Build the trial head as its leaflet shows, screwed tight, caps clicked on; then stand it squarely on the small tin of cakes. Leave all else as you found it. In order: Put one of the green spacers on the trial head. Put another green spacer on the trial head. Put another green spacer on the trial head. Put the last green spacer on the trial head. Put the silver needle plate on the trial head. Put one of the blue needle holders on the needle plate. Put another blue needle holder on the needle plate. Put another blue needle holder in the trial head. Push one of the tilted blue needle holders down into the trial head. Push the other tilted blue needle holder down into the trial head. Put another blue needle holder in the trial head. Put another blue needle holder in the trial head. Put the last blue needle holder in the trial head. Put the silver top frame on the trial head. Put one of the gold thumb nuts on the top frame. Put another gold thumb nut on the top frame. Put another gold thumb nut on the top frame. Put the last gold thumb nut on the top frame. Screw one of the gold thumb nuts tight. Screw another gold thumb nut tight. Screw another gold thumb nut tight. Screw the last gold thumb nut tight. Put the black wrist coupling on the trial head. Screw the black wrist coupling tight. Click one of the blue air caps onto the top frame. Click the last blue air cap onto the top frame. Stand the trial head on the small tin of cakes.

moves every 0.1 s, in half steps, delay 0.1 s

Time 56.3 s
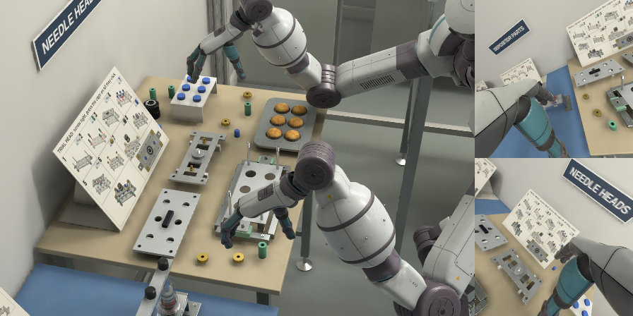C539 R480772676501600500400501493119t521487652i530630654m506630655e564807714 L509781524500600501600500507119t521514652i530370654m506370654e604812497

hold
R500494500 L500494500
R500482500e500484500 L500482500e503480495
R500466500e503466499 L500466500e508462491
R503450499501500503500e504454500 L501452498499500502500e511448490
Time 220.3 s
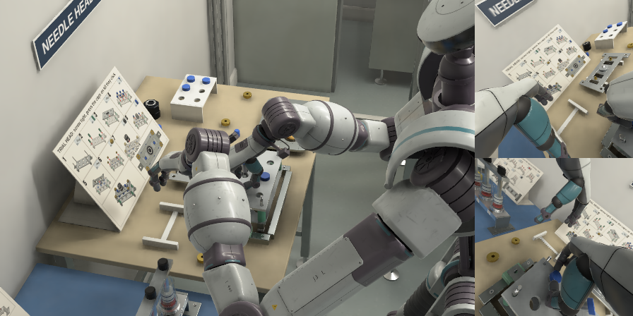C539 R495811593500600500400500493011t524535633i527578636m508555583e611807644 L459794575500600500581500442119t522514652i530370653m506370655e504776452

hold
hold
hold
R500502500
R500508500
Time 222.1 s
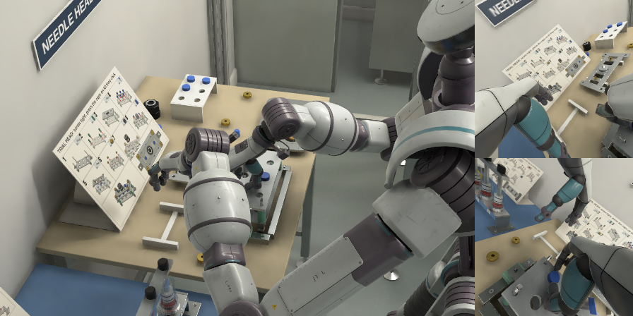C539 R495812593500600500400500493021t524529633i526585635m508555584e611807644 L459794575500600500581500442119t522514652i530370653m506370655e504776452

Rt499501500i499501500m500500506
Rt500502500m500500504
hold
R500498500m500500501
Rm500500501
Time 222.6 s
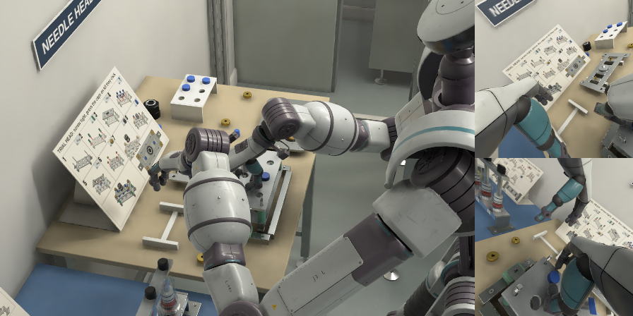C539 R495812593500600500400500493022t524528633i525588635m508554592e612807644 L459794575500600500581500442119t522514652i530370653m506370655e504776452

R500492500
R500484500t500499500i500501500
R500470500t500497500i500503500
R502456501t500499500i500501500
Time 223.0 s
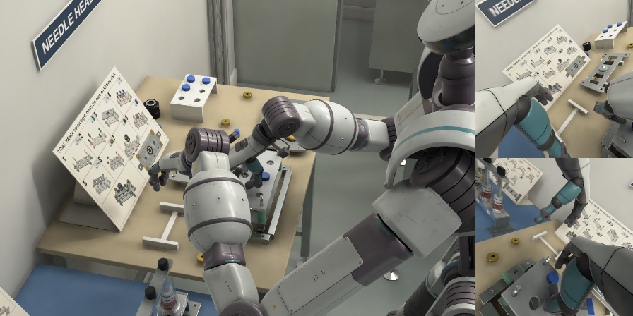C539 R495810593500600500400500493022t524529633i525588635m508554593e611807644 L459794575500600500581500442119t522514652i530370653m506370655e504776452

R502450508t500497500i500503500
R503452521500498500500
R506466542
R509482560500498500500
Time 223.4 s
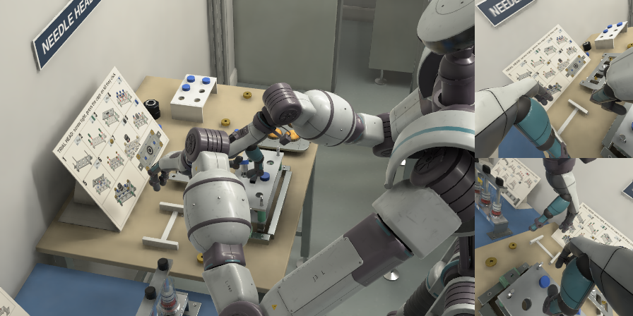C539 R495800595500600500400500492027t524525633i525591635m508554593e606804647 L459794575500600500581500442119t522514652i530370653m506370655e504776452

R511492571500498500500
R512496574500498500500
R509498563500498500500
R507498548500498500500
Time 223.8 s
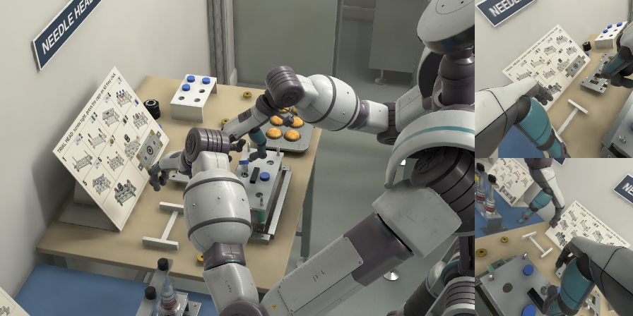C539 R498797610500600500400500491028t524525633i525592635m508554593e613800655 L459794575500600500581500442119t522514652i530370653m506370655e504776452

R505498529
hold
hold
hold
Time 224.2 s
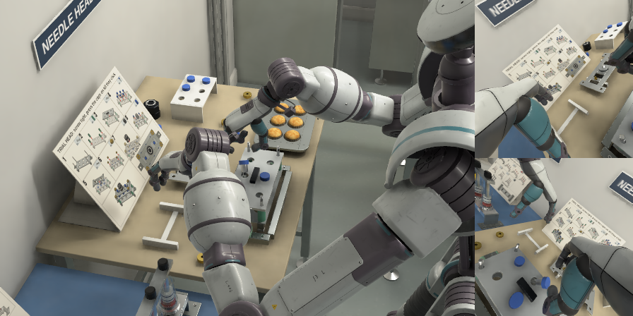C539 R499797617500600500401500490028t524525633i525592635m508554593e616798659 L459794575500600500581500442119t522514652i530370653m506370655e504776452

hold
hold
hold
R500516500
R498532499500498500500
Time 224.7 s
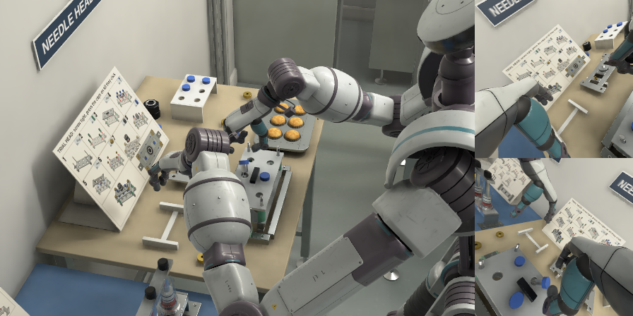C539 R498797616500600500401500490028t524525633i525592635m508554593e616798659 L459794575500600500581500442119t522514652i530370653m506370655e504776452

R500540500
R499538502
R500534500
R501528498
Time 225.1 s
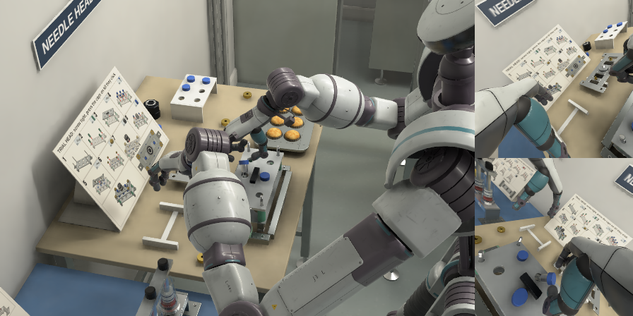C539 R498805616500600500401500489028t524525633i525592635m508554593e620799657 L459794575500600500581500442119t522514652i530370653m506370655e504776452

R500516500500500500500
hold
hold
Rt500502500i500498500
Rt500505500i500495500
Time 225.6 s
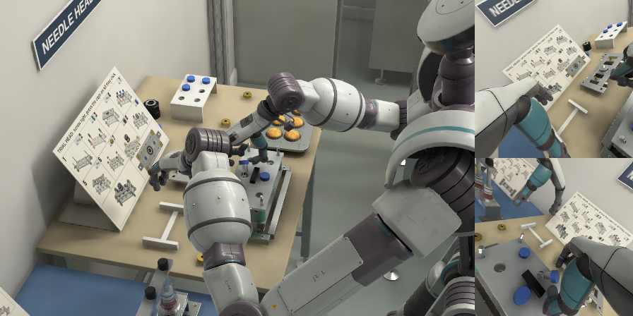C539 R498808616500600500401500489028t524525633i525592635m508554593e622800657 L459794575500600500581500442119t522514652i530370653m506370655e504776452

Ri500495500
Rt500504500i501495500
Ri501495500
Rt500502500i501495500
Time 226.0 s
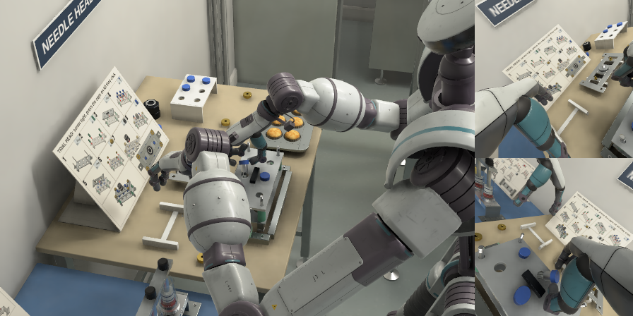C539 R498808616500600500401500489020t524530633i525586635m508554593e622800657 L459794575500600500581500442119t522514652i530370653m506370655e504776452

Rt500502500i500495500
Rt500503500i500495500
Rt500503500i501495500
Rt500504500i501495500
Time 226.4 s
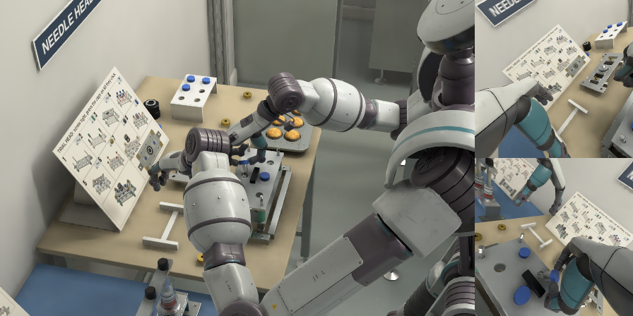C539 R498808616500600500401500489013t524533633i526579635m508554593e622800657 L459794575500600500581500442119t522514652i530370653m506370655e504776452

Rt500500499i500499499
Rt500501499i500498499m500500497
Rm500499496
Rt500503499i500497499
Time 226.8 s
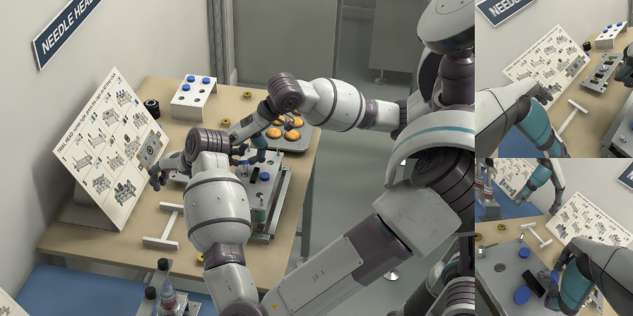C539 R498808616500600500401500489012t525533633i526578635m508554591e622800657 L459794575500600500581500442119t522514652i530370653m506370655e504776452

Rm500500496
Rm500500496
Rm500500496
Ri501496499m500501497
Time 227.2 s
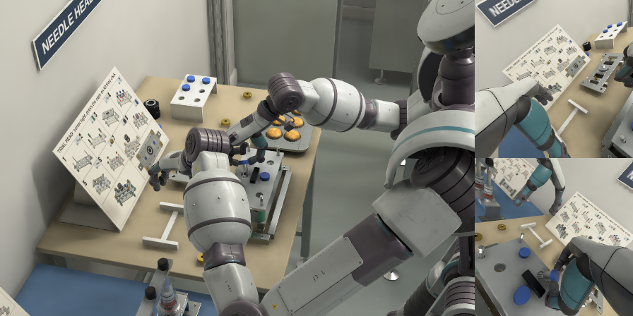C539 R498808616500600500401500489011t525535633i526578635m508554586e622800657 L459794575500600500581500442119t522514652i530370653m506370655e504776452

hold
hold
R499498497
R502496494
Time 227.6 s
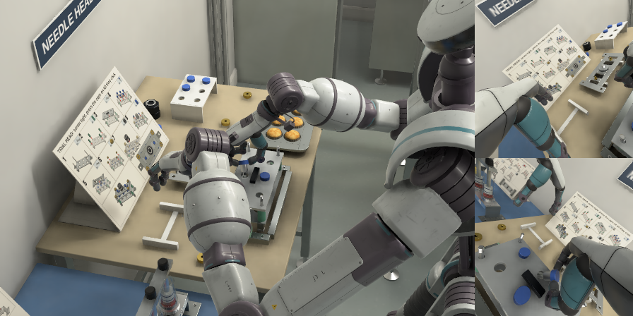C539 R498808616500600500401500489011t525535633i526578636m508555584e622800657 L459794575500600500581500442119t522514652i530370653m506370655e504776452

R501494491
R501492491
R501492491
R502494489
